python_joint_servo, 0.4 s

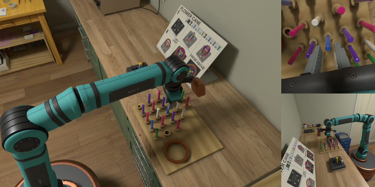R joints -14 7 87 0 86 14, 709 158 101, 0 0 -100, 0 100 0, 28. Camera 444 -363 861, 15 62 -77, 97 -24 0
arm.servo_j([-0.238, 0.116, 1.514, 0.002, 1.509, 0.238])
arm.gripper.move(0.028)

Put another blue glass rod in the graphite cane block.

arm.gripper.move(0.000)
